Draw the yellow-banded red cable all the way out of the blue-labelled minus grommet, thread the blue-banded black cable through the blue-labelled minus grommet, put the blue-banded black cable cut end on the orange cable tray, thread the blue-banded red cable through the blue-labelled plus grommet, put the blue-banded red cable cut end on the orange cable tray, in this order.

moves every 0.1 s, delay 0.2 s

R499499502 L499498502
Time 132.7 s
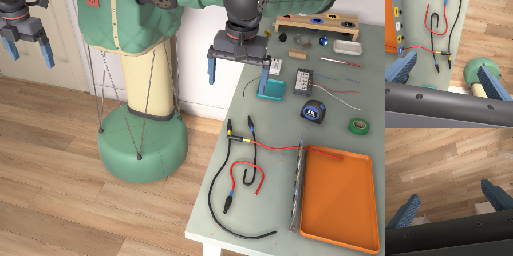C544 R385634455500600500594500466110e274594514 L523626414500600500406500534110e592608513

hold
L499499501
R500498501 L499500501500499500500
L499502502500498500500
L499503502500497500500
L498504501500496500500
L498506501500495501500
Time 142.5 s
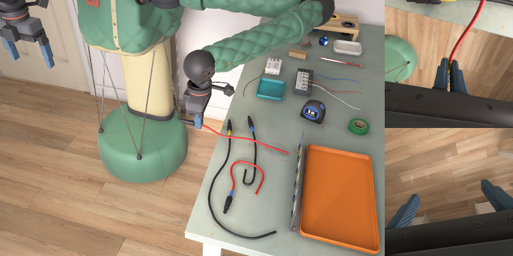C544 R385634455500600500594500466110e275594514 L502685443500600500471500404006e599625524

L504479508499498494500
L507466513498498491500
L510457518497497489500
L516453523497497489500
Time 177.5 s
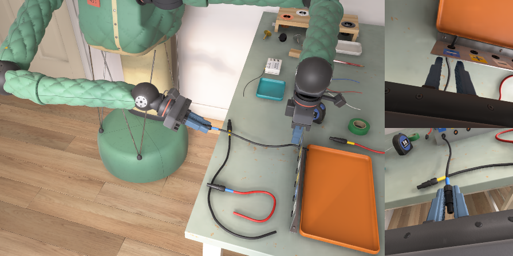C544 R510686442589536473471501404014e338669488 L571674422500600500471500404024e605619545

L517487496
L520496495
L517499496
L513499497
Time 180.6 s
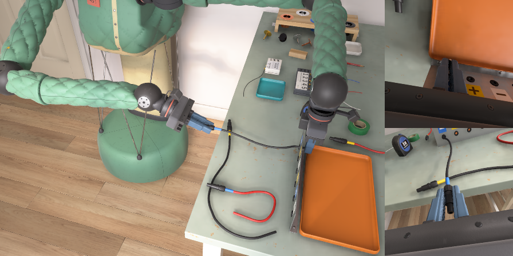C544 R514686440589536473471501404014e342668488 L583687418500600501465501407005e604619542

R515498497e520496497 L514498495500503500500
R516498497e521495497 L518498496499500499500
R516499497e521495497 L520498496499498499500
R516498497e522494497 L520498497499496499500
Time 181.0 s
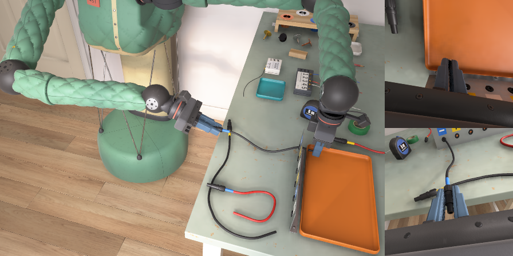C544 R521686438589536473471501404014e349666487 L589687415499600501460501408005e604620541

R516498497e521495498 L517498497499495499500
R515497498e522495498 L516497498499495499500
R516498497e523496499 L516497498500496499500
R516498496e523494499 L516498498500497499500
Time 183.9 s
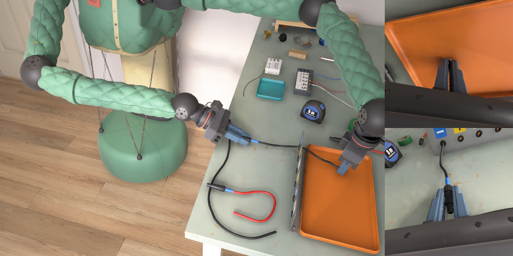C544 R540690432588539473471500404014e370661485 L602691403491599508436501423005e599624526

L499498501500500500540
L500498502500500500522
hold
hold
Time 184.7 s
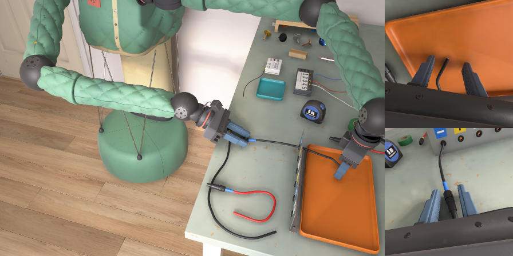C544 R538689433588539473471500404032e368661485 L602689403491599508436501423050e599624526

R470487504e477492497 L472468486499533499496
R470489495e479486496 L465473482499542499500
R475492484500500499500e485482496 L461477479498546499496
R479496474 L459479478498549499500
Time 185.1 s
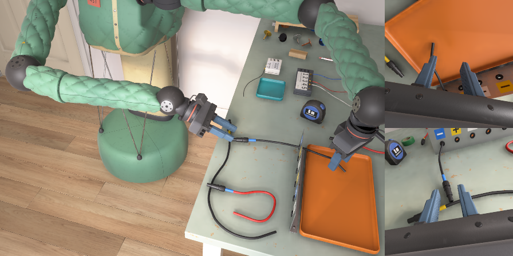C544 R526685433588539473471500404032e356660484 L591677397496599509410500457043e597625520

R483498469 L459480478498548500496
R483499467 L457484477498549500500
R483499467500500499500 L457489477498549500497e483504467
R484499468 L455495477498548501500e483503469
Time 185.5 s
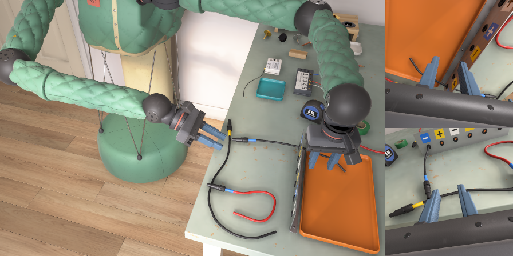C544 R518684420588538473471500404032e352652483 L574670388502600507404500528035e591627509

R484498468499500499500 L454499476498549502497e481503468
R484499469 L457504477499548501500
R484498468 L459511478499548501500
R485499468 L460520480499548502500
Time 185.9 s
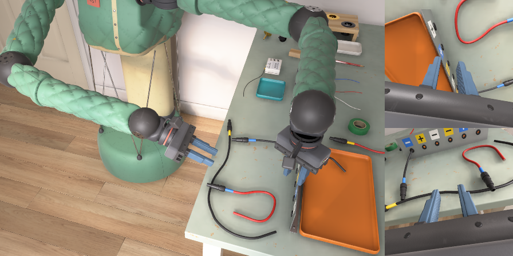C544 R510685404589537473471500404032e352659484 L553670376504600502453500588029e585627498

R486499471500500499500 L462525481499548503497
R489499479 L465525483499546503500
R493498488 L470520486500538502500
R497497496 L477514490500528501500
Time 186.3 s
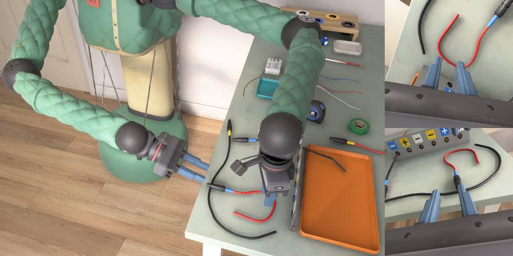C544 R505685393589537474472501404032e356665486 L537682368500600500520500598026e578631489

L487507495499516500500
L494501499499507500500
hold
hold
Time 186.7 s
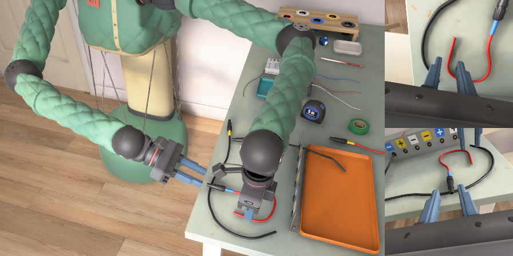C544 R505685392589536474471501404032e356665486 L532685365500600500540500592026e575633486

hold
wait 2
R500496501
Le494499492
L499498501
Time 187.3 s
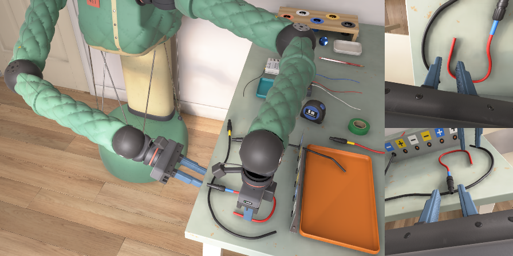C544 R505685392589536474471501404032e356665486 L532685365500600500540500592026e575633486

R499498502
L499498501
R500498501 L500499501500500500495
R505500500 L500506502
R511502499 L500514502500499500494
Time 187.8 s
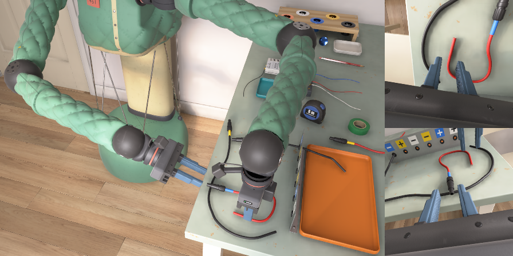C544 R505685392589536474471501404032e356665486 L532685365500600500540500592026e575632485

R517505497 L501517502
R519506495 L501515501500499500500
R518505496 L500507501
R515505497 L499501501500500500480
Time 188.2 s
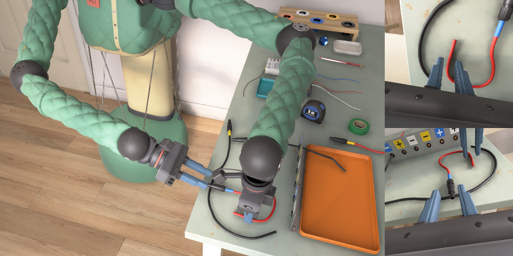C544 R510687390589536474472501404032e365667486 L533692365500600500539500592020e575634486

R512504498
R509502499e525499503
R504500499e518497502
hold
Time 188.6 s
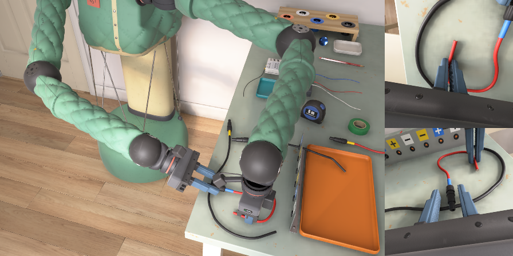C544 R517690388589536474472501404032e373667487 L533693365500600500539500592005e575634486

L499498502
R500497502499501500468
hold
R499497502500500500500
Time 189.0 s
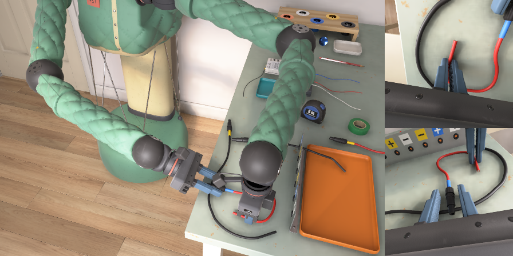C544 R517690388589536473471501404032e373666487 L533693365500600500539500592005e575634486

hold
hold
hold
R497492504 L499493500500492500500
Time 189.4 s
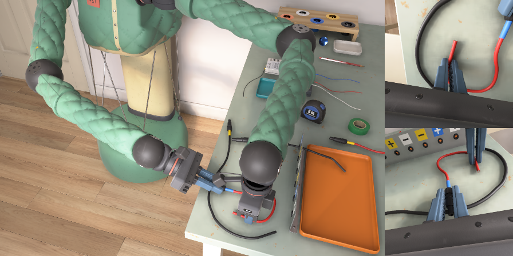C544 R518690388589536473471501404014e373666487 L533693365500600500539500592005e575634486

R494488507 L500487498500482500500
R490485511 L501481497499472500500
R487485514 L502481496499465500500
R486488514 L503486497500461500500
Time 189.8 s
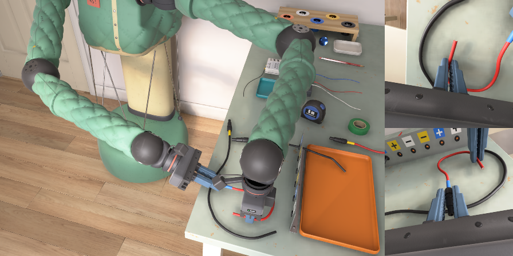C544 R516687390589536473471501404014e368663486 L533689364500600500515500599005e575633485

R485493513 L505494497500460500500
R485497513 L506498498500461500500e493501492
R485498512 L506498499500461500500
R484498511 L507496501500461500500
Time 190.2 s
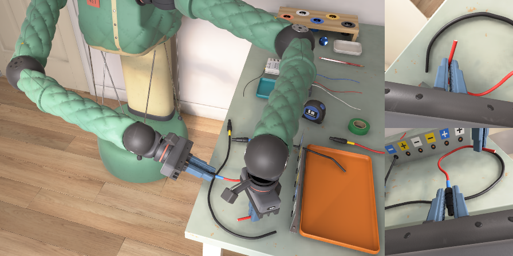C544 R510685395589536473471500404014e357661484 L535687363500600500458500591005e574633484

R483498511 L507498503500461500500
R483498509 L508498505500461500500
R483497508 L508498506500460500500
R483497507 L509498507500461500500e499499498
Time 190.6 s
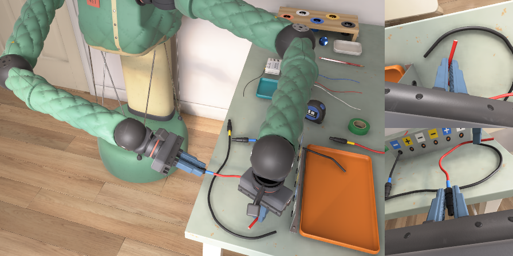C544 R503685399589536473471501404014e348660485 L539686363500600500415500553005e575633485

R483497506 L509498509500460500500
R483498505 L508496511500460500500
R485498504 L506498512500461500500
R484498502 L507498513500460500500
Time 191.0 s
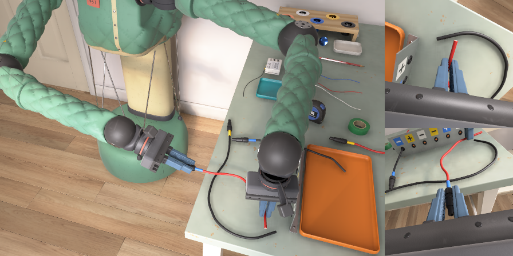C544 R496684401589536473471500404014e340659485 L542686366500600500400500497005e578632489

R485498502 L506498515500461500500
R485498501 L504498517500461500500
R486498500 L504498518500460500500
R488497499 L502497518500461500500
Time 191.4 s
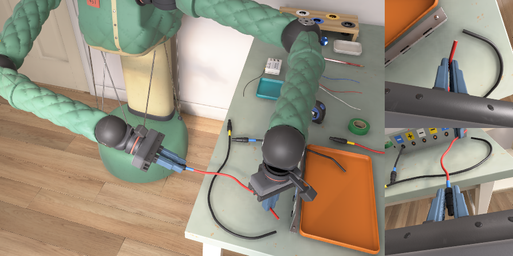C544 R489685401589536473471501404014e334660487 L545686372500600500419501442005e582632494

R488498499 L501498519500462500500e505498507
R488498500 L499498517500468500500e504497506
R490498501 L499497512500477500500
R491499502 L500498507500487500500
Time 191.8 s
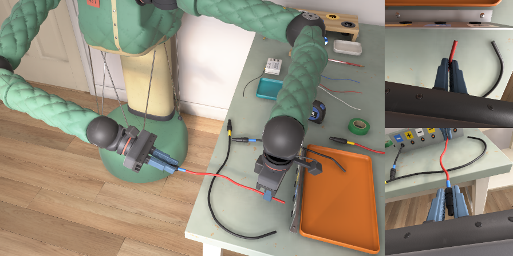C544 R484684400589536473471500404014e331661488 L546686379500600500460500408005e586630500

R492498503
R496498502 L501499501
R501498500 L504499500
R506498499 L507499499
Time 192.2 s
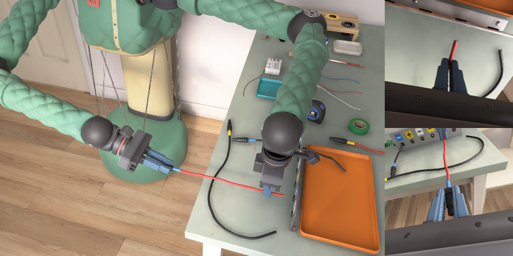C544 R482685401589536473471501404014e329662488 L546686381500600501471501404005e587630501

R509497499 L507499499
R506497500 L505499500
hold
R499498501
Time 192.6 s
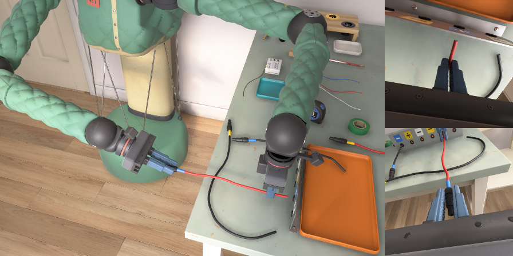C544 R486685400589536473471501404014e332662487 L548687380500600501471501404005e587630501

hold
L500498500
hold
L499498501
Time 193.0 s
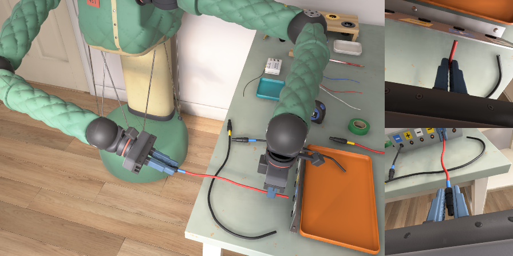C544 R486685400589536473471501404014e332662487 L548687380500600501471501404005e587630501

hold
hold
hold
L500498501
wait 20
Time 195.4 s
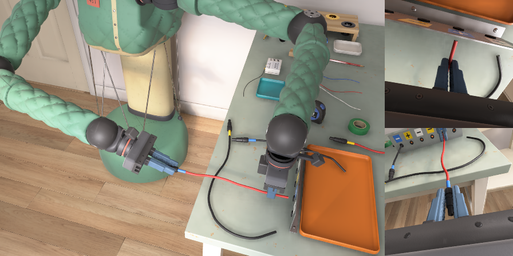C544 R486685400589536473471501404014e332662487 L548687380500600501471501404005e587630501

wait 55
R504498501 L503497500
R508498499 L507497500
R509497499 L508498500
R508497499 L506498499
